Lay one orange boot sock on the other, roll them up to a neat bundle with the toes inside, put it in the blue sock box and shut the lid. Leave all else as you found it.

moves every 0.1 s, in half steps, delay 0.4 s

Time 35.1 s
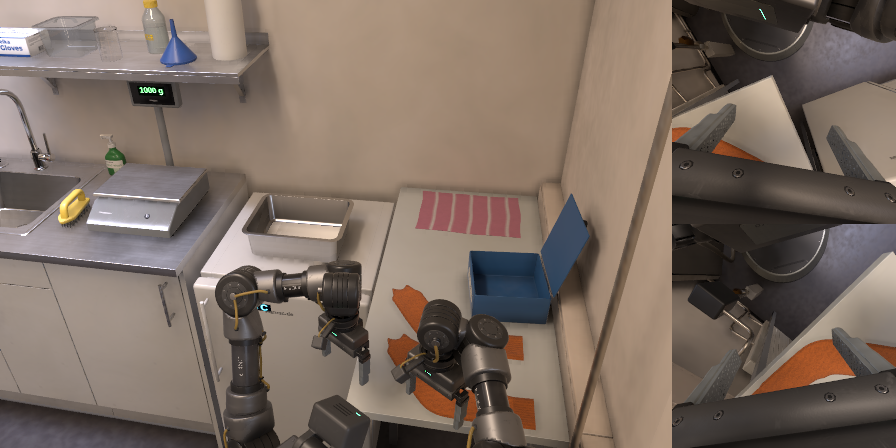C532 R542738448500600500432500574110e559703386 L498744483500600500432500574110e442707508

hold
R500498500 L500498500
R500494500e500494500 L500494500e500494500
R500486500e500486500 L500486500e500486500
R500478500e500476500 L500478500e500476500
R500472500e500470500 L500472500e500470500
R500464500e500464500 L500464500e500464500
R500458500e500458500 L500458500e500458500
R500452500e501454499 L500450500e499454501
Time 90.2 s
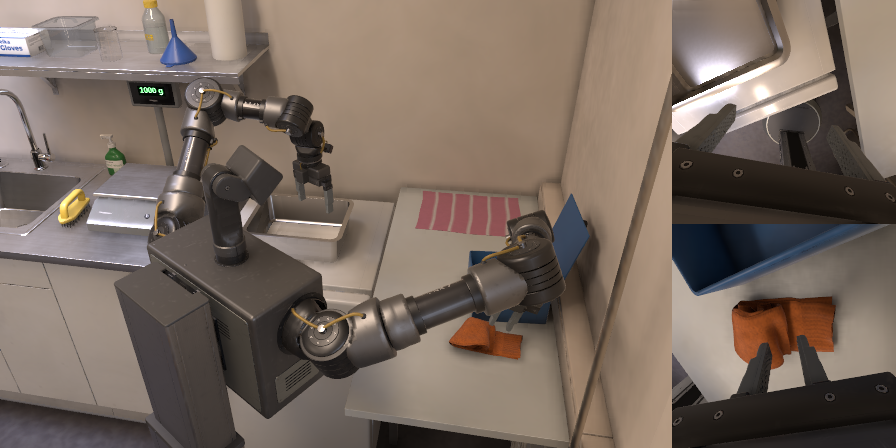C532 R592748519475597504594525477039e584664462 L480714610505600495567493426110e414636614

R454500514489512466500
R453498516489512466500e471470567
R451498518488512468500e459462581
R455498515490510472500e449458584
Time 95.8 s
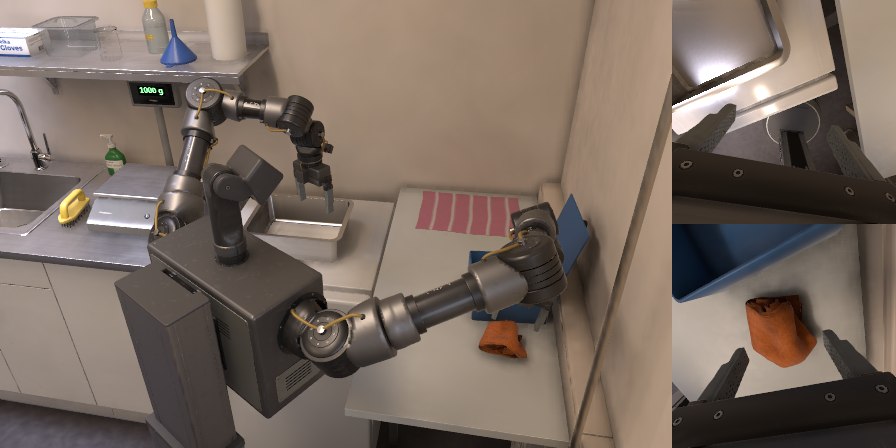C532 R598744517489599503594511469104e583660459 L480714610505600495567493426110e414636614

hold
hold
hold
hold
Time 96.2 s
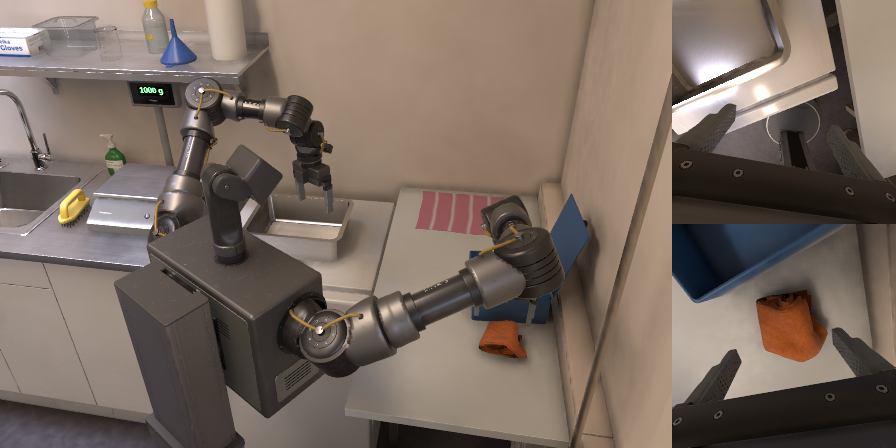C532 R593743518500600500593500464110e582658460 L480714610505600495567493426110e414636614

R500500500
hold
R501502498
hold
hold
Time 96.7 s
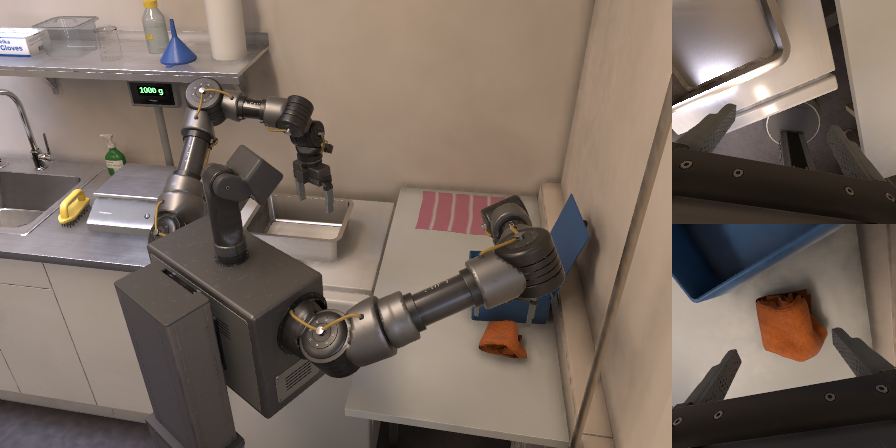C532 R593743518500600500593500464110e582657460 L480714610505600495567493426110e414636614

hold
R506536495500502500500
R513574492
R511594491500502500500
R507586497500502500460
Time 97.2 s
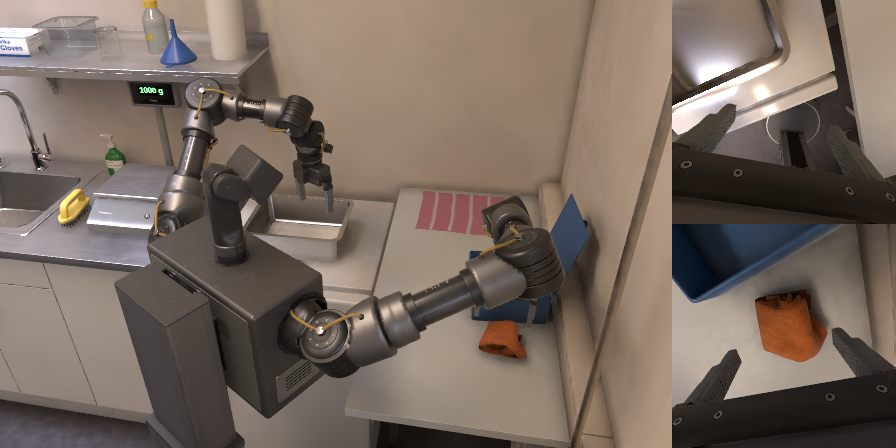C532 R593743518500600500593500464110e582658460 L480714610505600495567493426110e414636614

R500560500500500500460
R497534501501500498460
R497514501501500498490
R498506499500500500490
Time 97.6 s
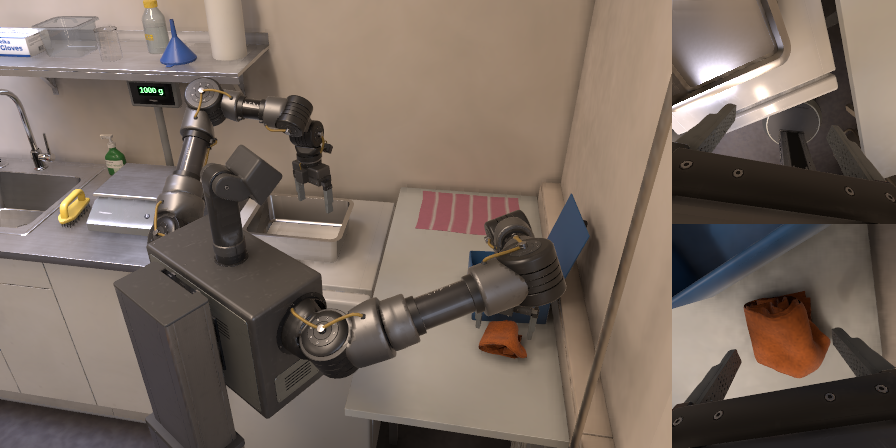C532 R595755517500600500593500463110e584664460 L480714610505600495567493426110e414636614

R500502500500500500490
R503502499500500500490
R500500500500500500490
R500498500500500500490
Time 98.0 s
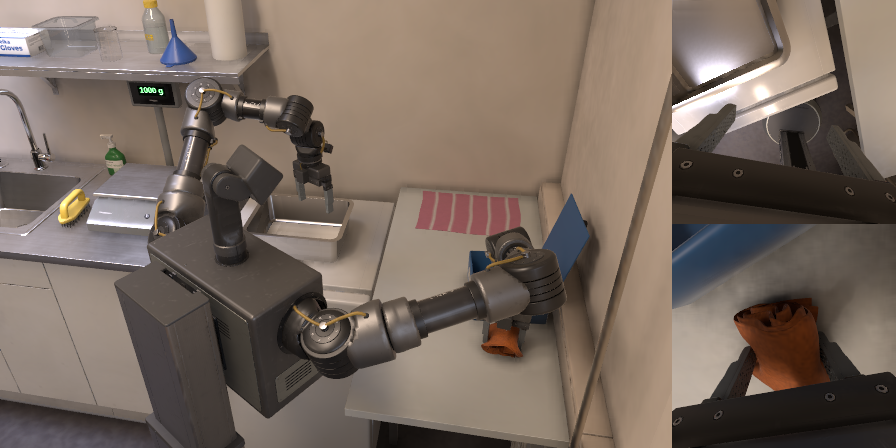C532 R595763517500600500593500463066e585670461 L480714610505600495567493426110e414636614

R498498499500500500490
R500498500500500500490
R500500500500500500490
R500500500500500500490
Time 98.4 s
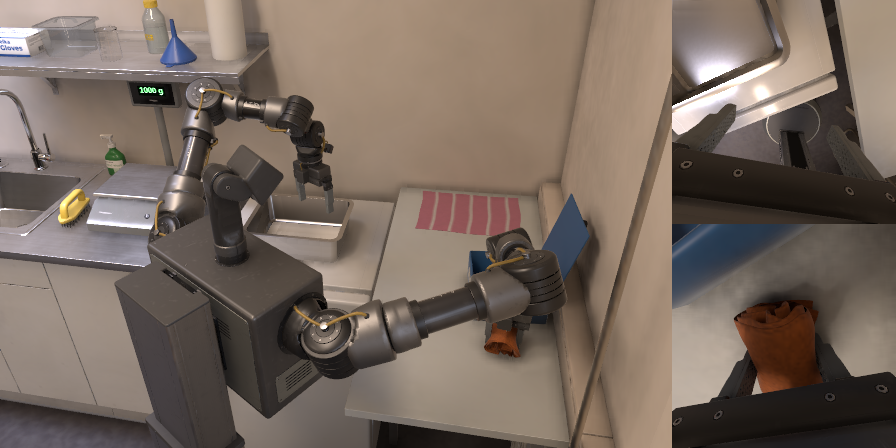C532 R595763517500600500593500463064e585670461 L480714610505600495567493426110e414636614

R500500500500500500490
R500500500500500500490
R500500500500500500490
R500500500500500500490
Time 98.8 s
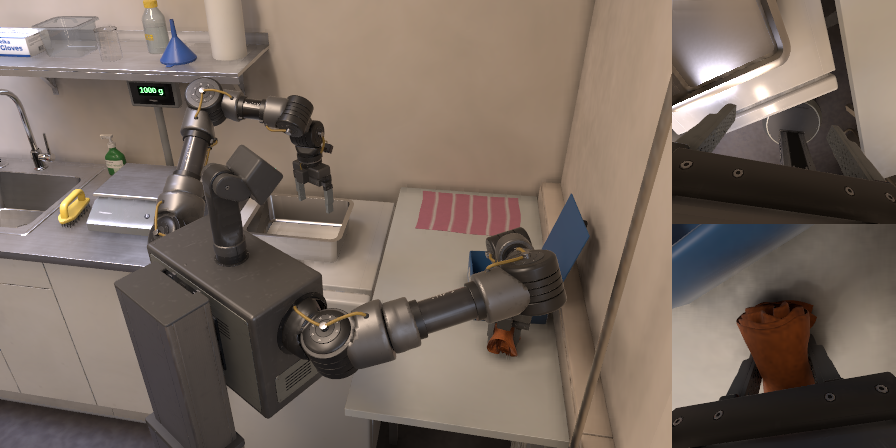C532 R595763517500600500593500463040e585670461 L480714610505600495567493426110e414636614

R500500500500500500490
R500500500500500500490
R500500500500500500490
R500500500500500500490
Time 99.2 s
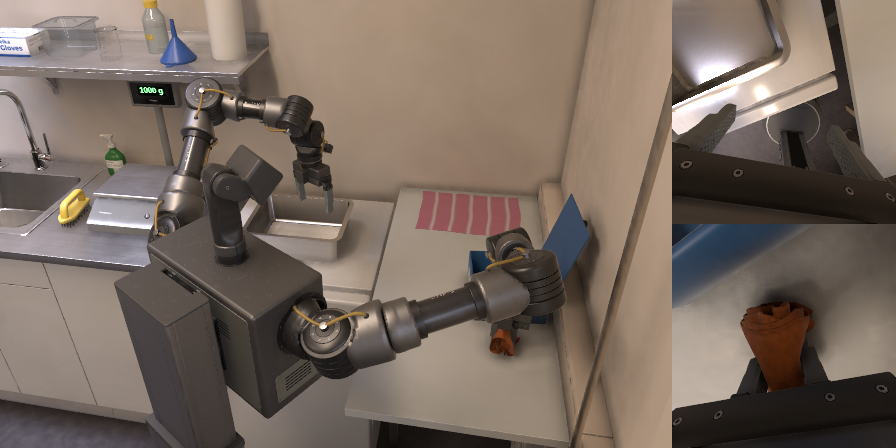C532 R595763517500600500593500463032e585670461 L480714610505600495567493426110e414636614

hold
R501482503
R501444506
R505408511501498498500e483442496
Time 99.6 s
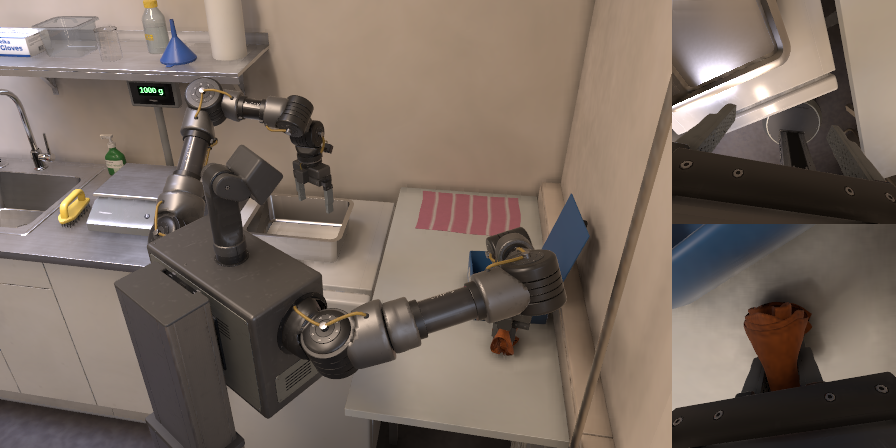C532 R595763517500600500593500463025e585670461 L480714610505600495567493426110e414636614

R505392513505494496500e481436489
R506392519508490498490e479438488
R509396526508488498500
R519406540509488497500
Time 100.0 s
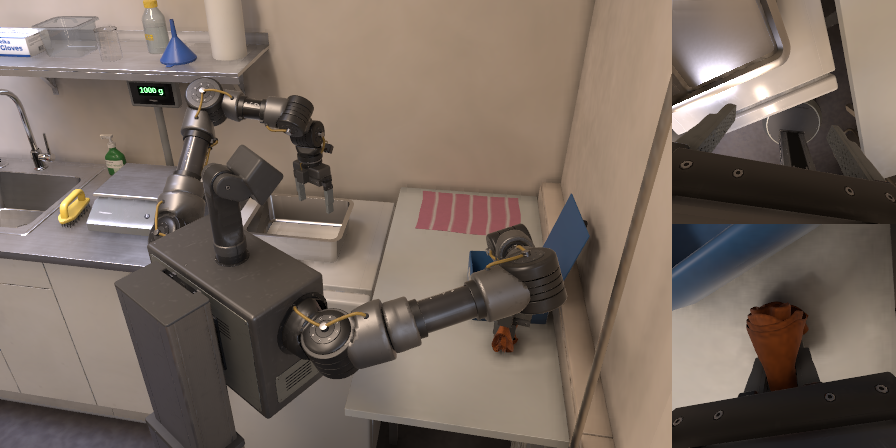C532 R595759517499600500593501463021e585667461 L480714610505600495567493426110e414636614

R527420560509486497500
R535442580509486497500
R539466595509486497500
R543488600509488497500
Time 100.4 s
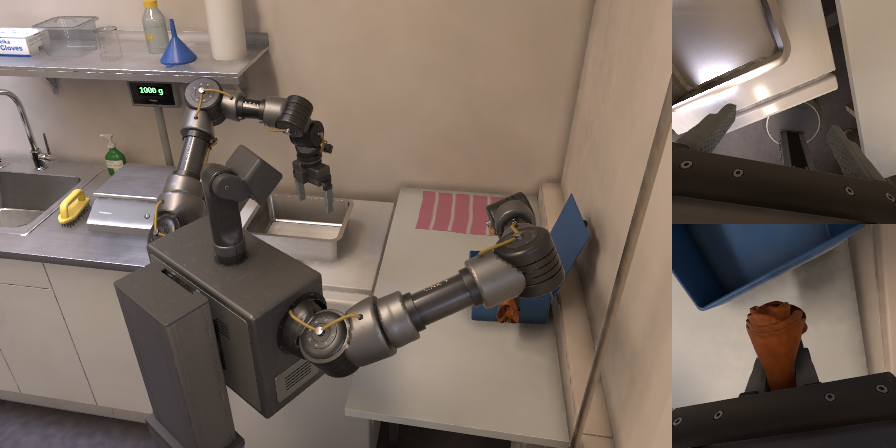C532 R596738521501600505595501468020e581655459 L480714610505600495567493426110e414636614

R544500601512488496500
R544508601512488496500
R546510602511488495500
R537508587508488496500
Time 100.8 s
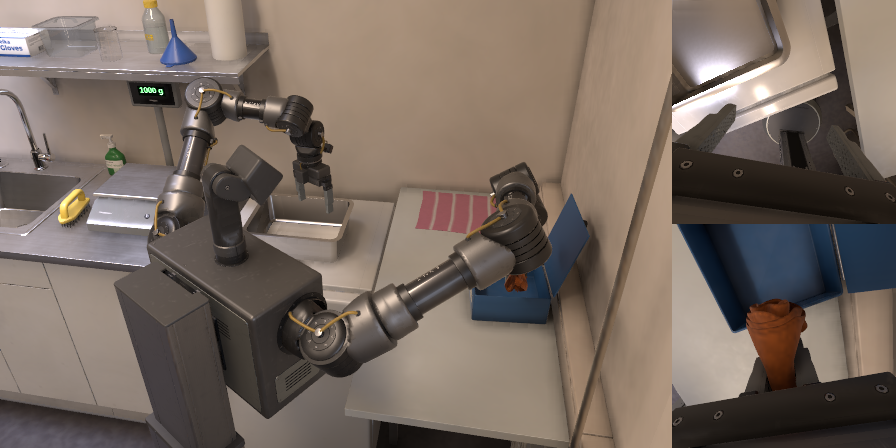C532 R604725537502599512597501478020e575651476 L480714610505600495567493426110e414636614

R521504551
hold
R501498498503500499500
hold
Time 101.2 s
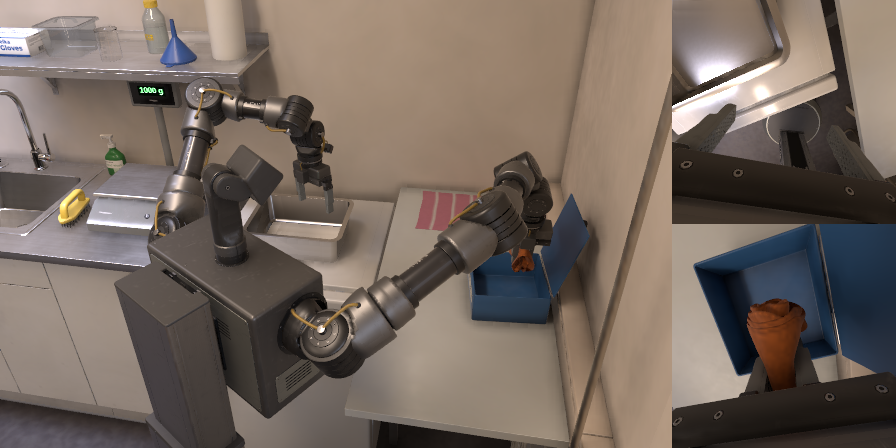C532 R611726554502598518599501484020e571656492 L480714610505600495567493426110e414636614

hold
R499502502500498500500
hold
hold
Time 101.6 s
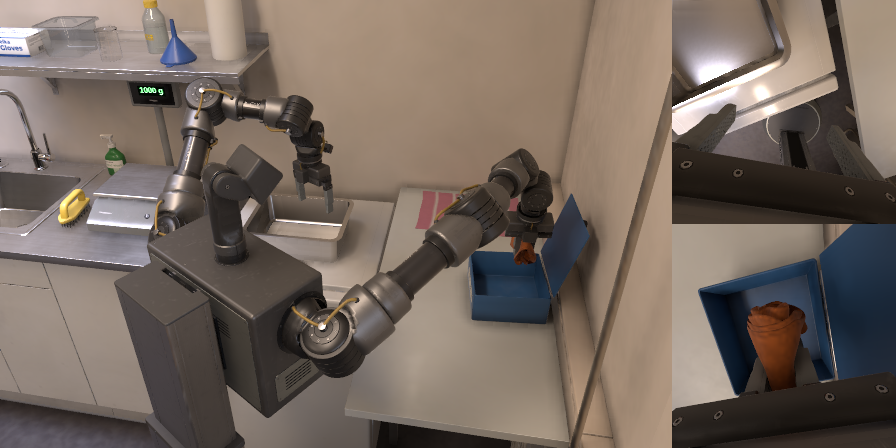C532 R614727561503598520599500487020e567659500 L480714610505600495567493426110e414636614

hold
hold
hold
hold
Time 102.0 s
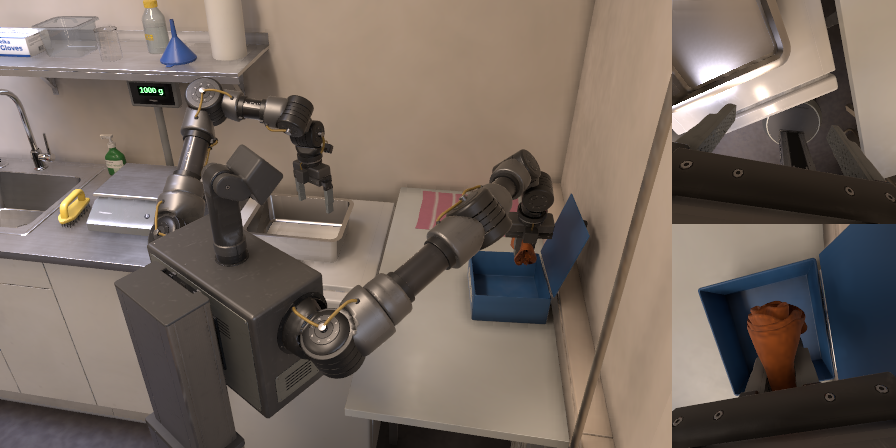C532 R614727561502598521599500487020e568659499 L480714610505600495567493426110e414636614

hold
R500498500
hold
hold
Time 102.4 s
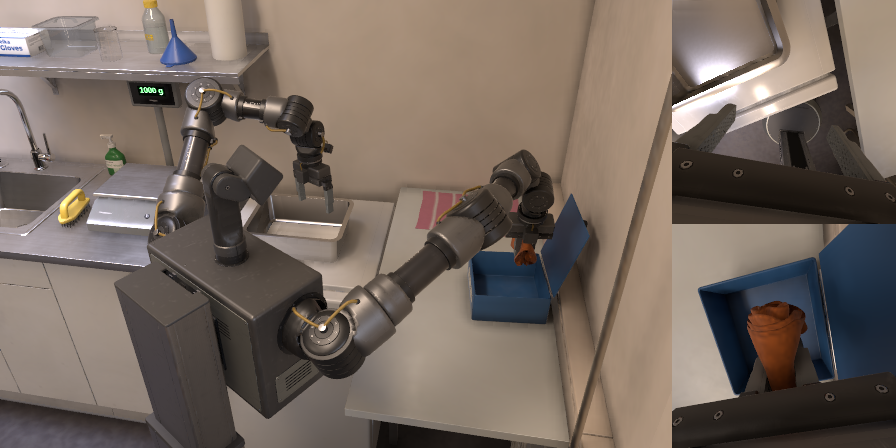C532 R614727561502598521599500487020e568659499 L480714610505600495567493426110e414636614

hold
hold
hold
hold
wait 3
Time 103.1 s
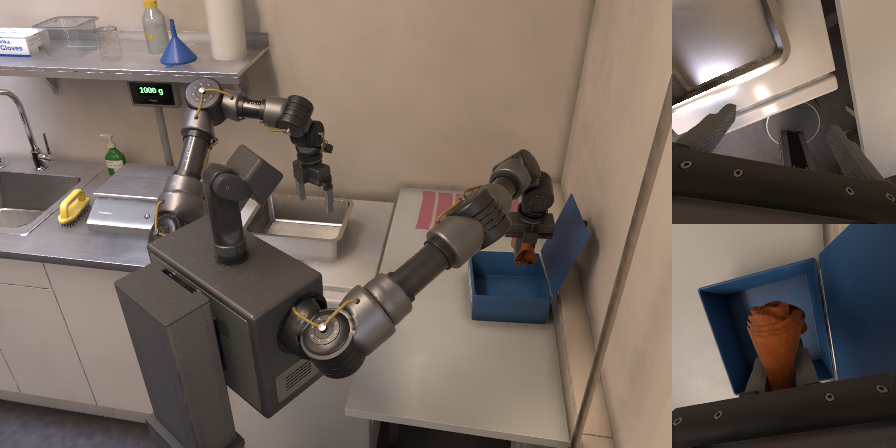C532 R614727561502598521599500487020e568659499 L480714610505600495567493426110e414636614

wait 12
R496540499
R493582500
R494610498
R494608501
R485598504
R473584511
R467566513
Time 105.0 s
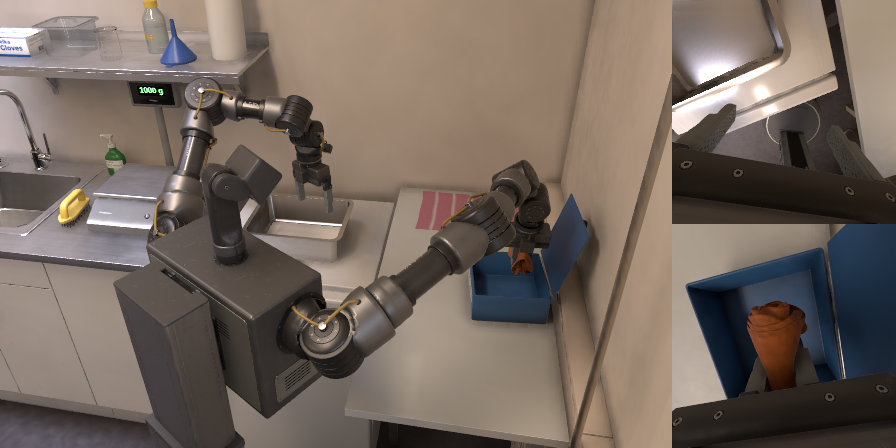C532 R613739561502598521599500487020e572665497 L480714610505600495567493426110e414636614

R468552512500500500540
R478536507500500500540
R489520502500498500540
R496508499500498500540
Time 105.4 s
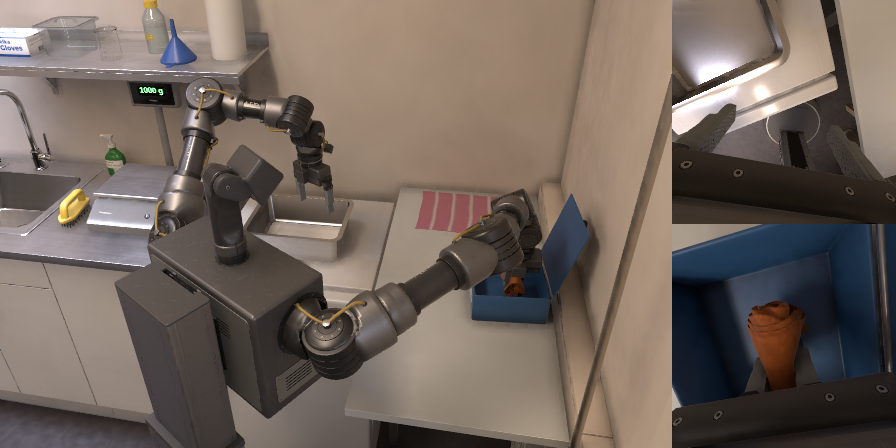C532 R610755562502598521599500487020e575673495 L480714610505600495567493426110e414636614

R500502500500500500540
R500500500
hold
hold
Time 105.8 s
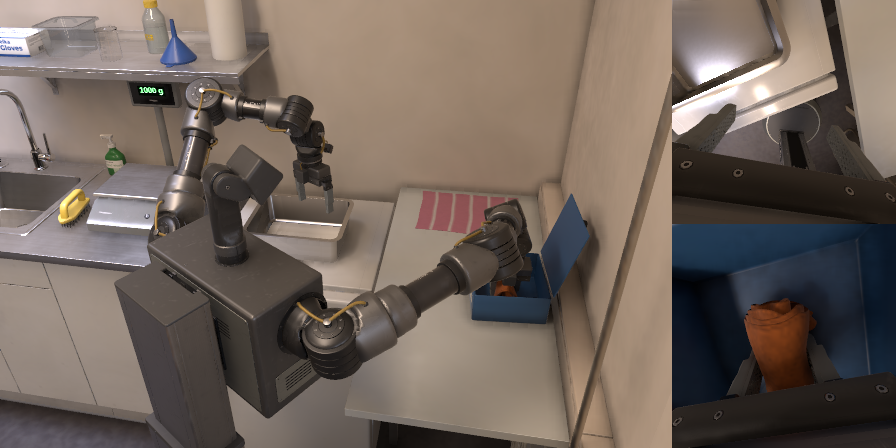C532 R606762564502598521599500488053e576677496 L480714610505600495567493426110e414636614

R500498500
hold
hold
hold
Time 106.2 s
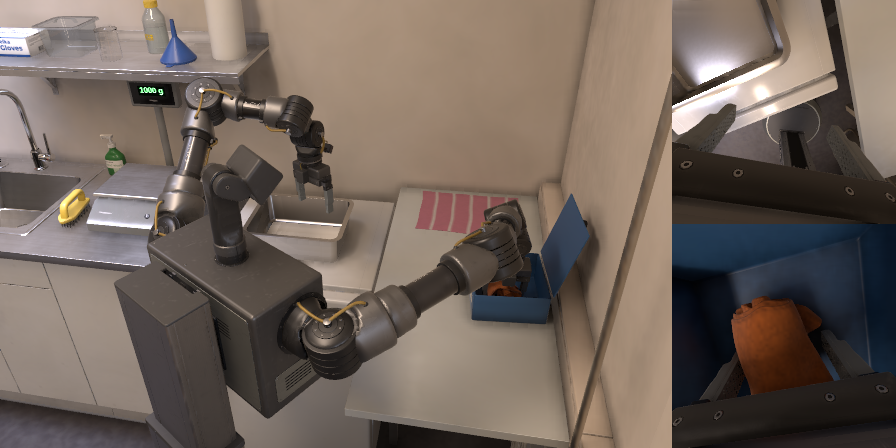C532 R606762564502598521599500487086e576677496 L480714610505600495567493426110e414636614

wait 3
R501454496
R502408489
R502376487
R501378484
R502384489499500497500
R508390496501498496500
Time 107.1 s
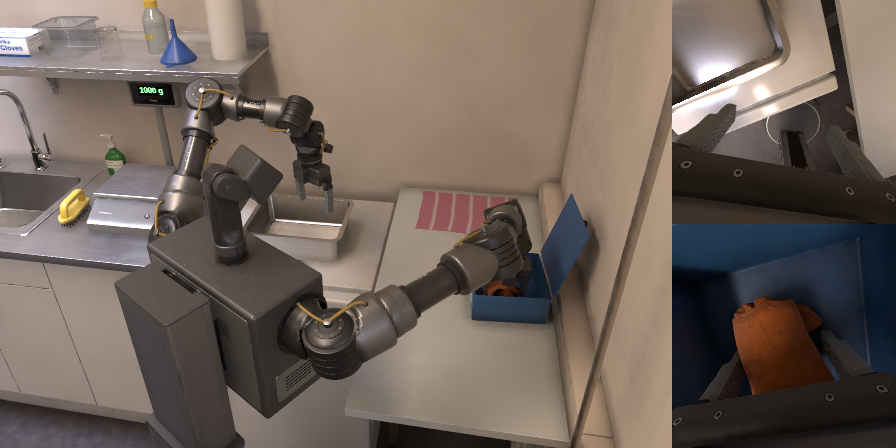C532 R606760563502598520599500487086e575676495 L480714610505600495567493426110e414636614

R507394500502498489500
R510396500504498483490
R510392500505498479500
R511392498505498479478
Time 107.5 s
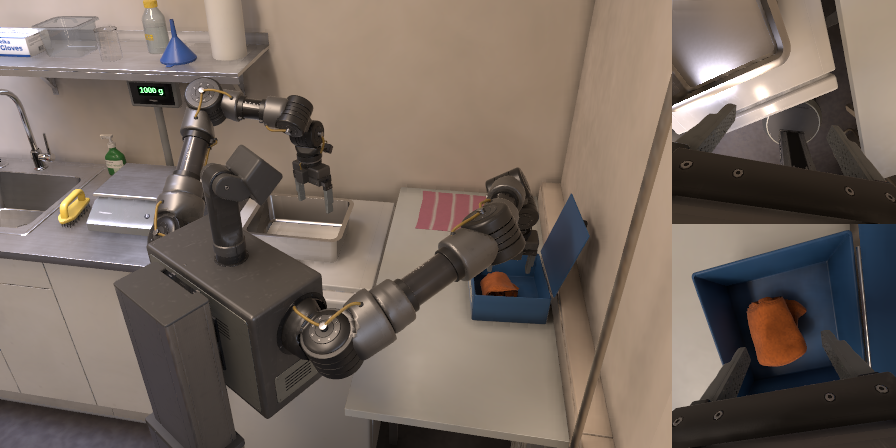C532 R607736561503598521599499487086e573662492 L480714610505600495567493426110e414636614

R516392499506498480500
R523396499506500480485
R541406494506500480500
R560420488505498479493
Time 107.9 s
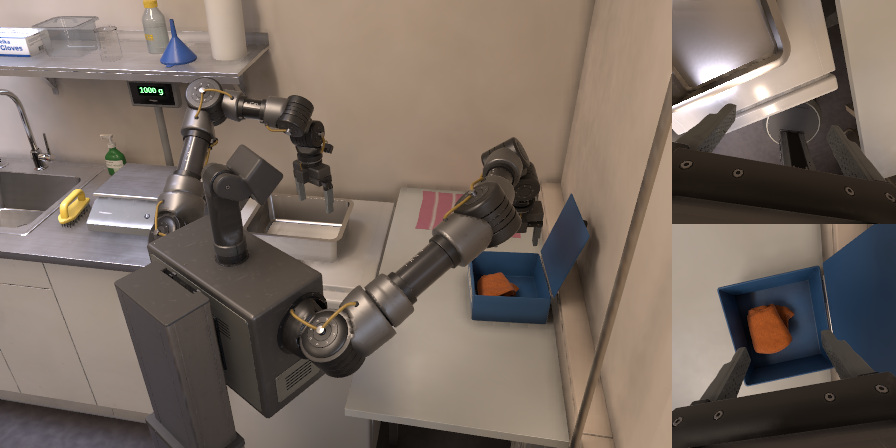C532 R609716561512596524599490489082e568650490 L480714610505600495567493426110e414636614

R583450482505498479500
R599480480505498479500
R607506482505498479500e525536503
R601520484506498480500e533546501
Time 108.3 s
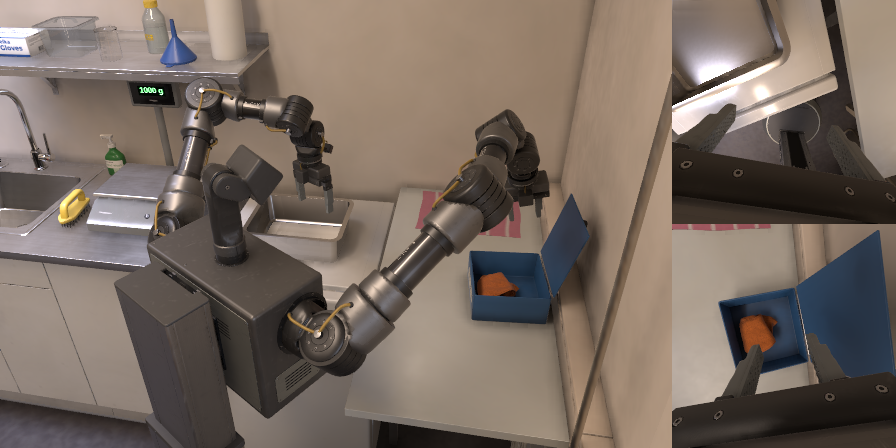C532 R613695560525593528597477489053e563640489 L480714610505600495567493426110e414636614

R567518491505500486500e523534499
hold
hold
hold
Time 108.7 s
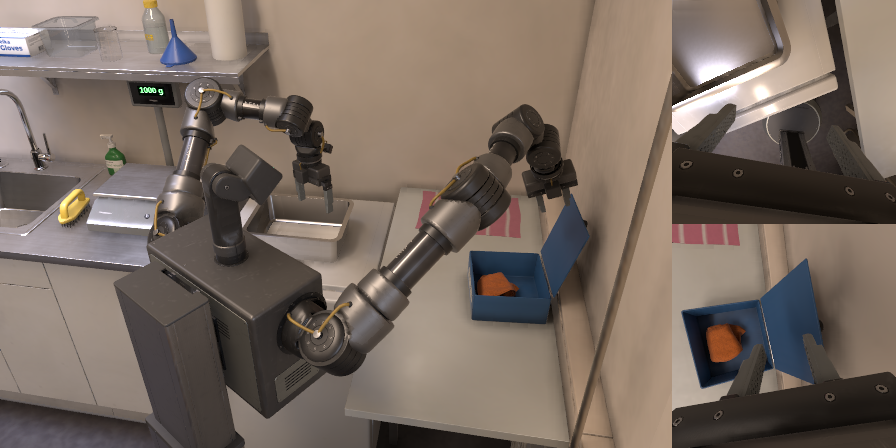C532 R631689557537588531593465489046e563642490 L480714610505600495567493426110e414636614

hold
R510514541513494495500
R520528577524490490500
R523540576522490493500
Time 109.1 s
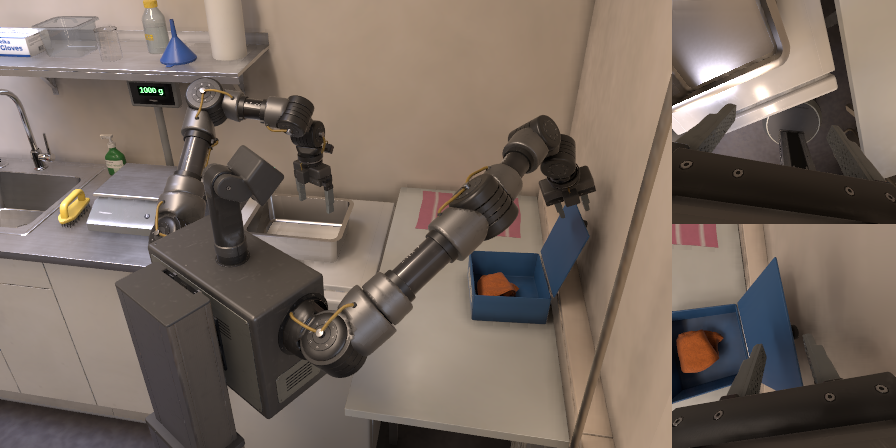C532 R639691555542585533591459489046e566646490 L480714610505600495567493426110e414636614

R522540549
R518538530504498498500
R512532521501500498496
R495518514
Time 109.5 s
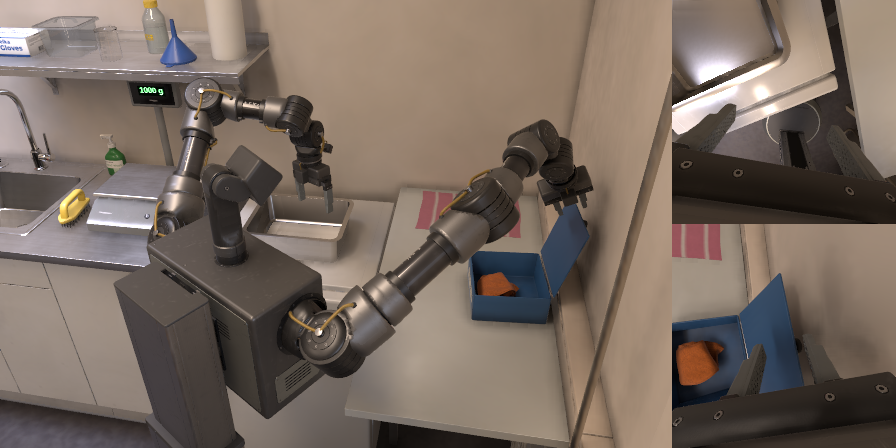C532 R640694562544581540590457489046e568649489 L480714610505600495567493426110e414636614

R476502510500500500484
R454490507
R437490510500500500494
R432490511
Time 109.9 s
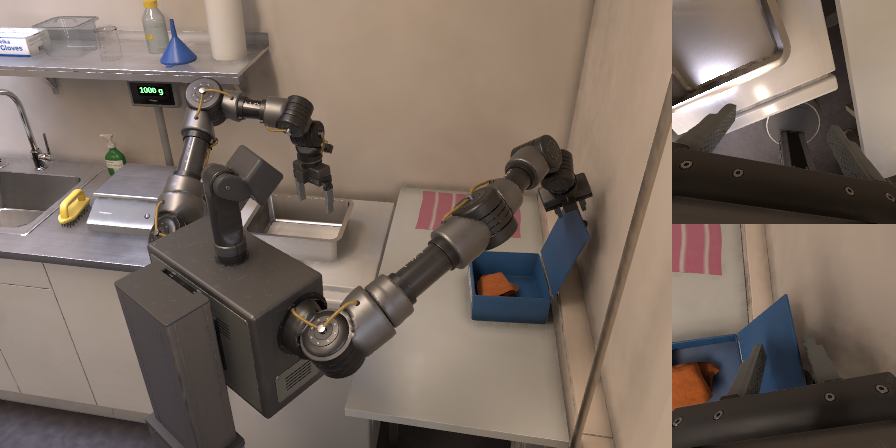C532 R644701570544578545589456489046e569657495 L480714610505600495567493426110e414636614

R429496512
R423506510501500503500
R418516509
R417530508
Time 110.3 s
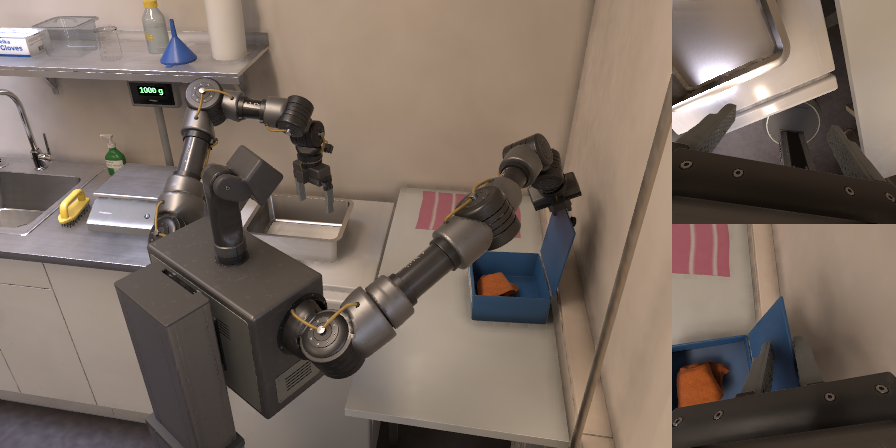C532 R635700572544578545589456488025e570652489 L480714610505600495567493426110e414636614

R416542510499500502508
R421552509
R427560508501500503513
R434568508
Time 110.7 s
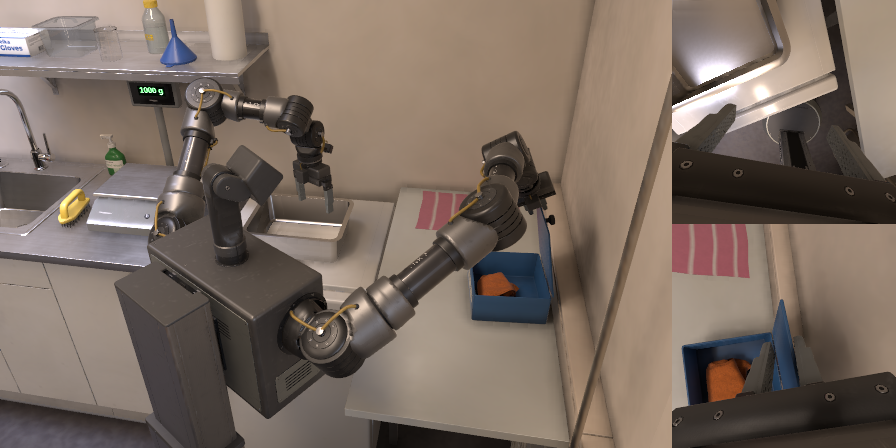C532 R622701574544578545589457488024e571650485 L480714610505600495567493426110e414636614

R441574505501498503504
R450576502
R458576500500500500504
R468572500
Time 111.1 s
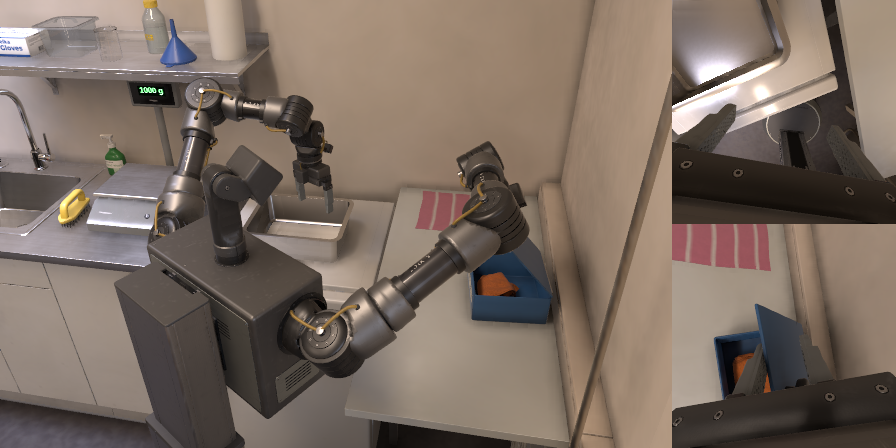C532 R607711576543578545590457488038e572651484 L480714610505600495567493426110e414636614

R475566497e505526513
R483552496
R486540495
R487526498
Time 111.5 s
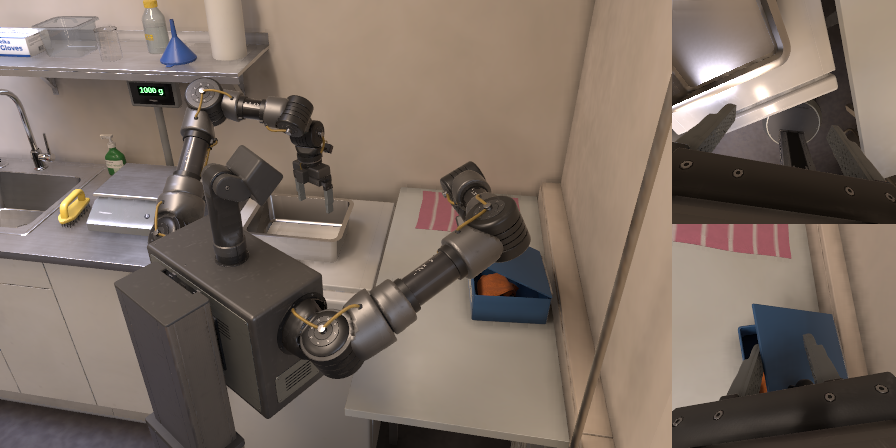C532 R596725577543578545590458488046e574657486 L480714610505600495567493426110e414636614

R482520497
R478514500
R477510501
R483506500
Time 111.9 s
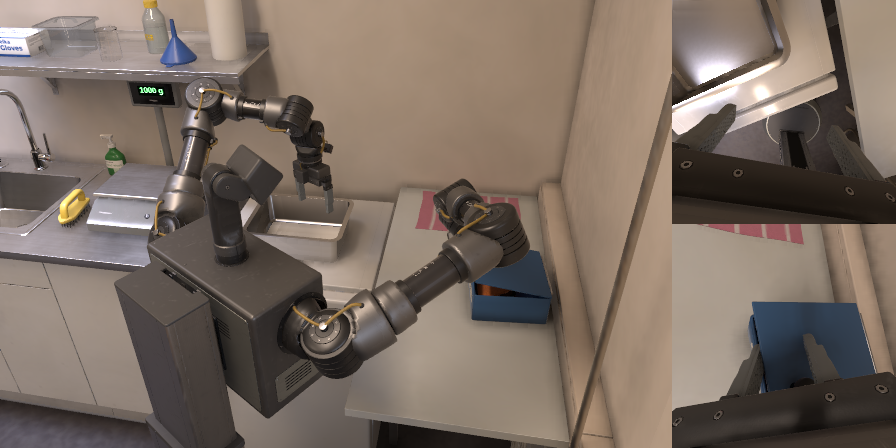C532 R592736576543578545590458488046e575662488 L480714610505600495567493426110e414636614

hold
R500500500
hold
hold
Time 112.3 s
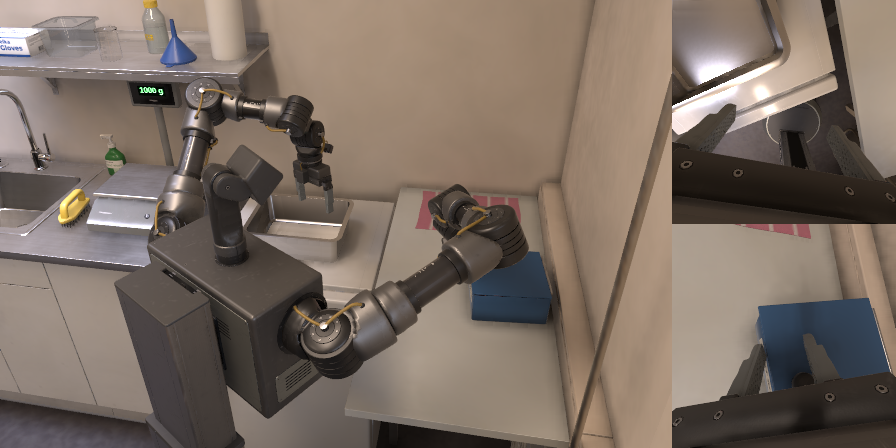C532 R589740576543578545590458488046e575664490 L480714610505600495567493426110e414636614

hold
R481462499499500502500
R463426494497502505521
R456406472490504510500
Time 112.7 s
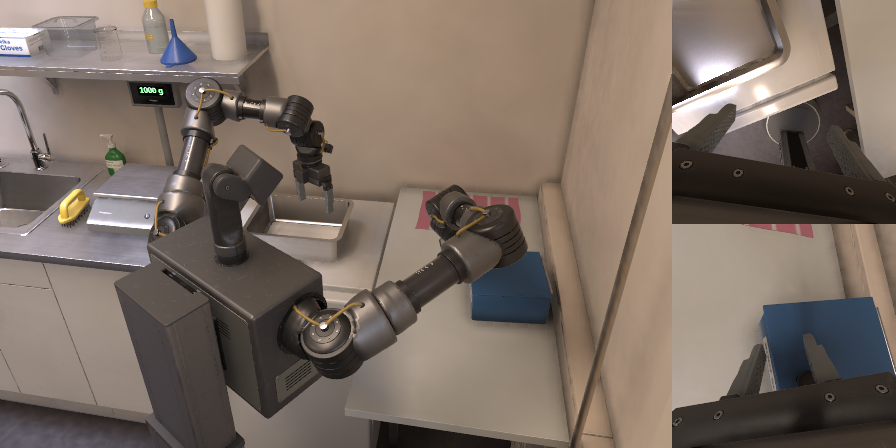C532 R588740576543578545590458488046e575664490 L480714610505600495567493426110e414636614

R460416446484506516540
R472428425482506519537e487434455
R479436410481506521539e484428443
R484442404481508521500e478422436
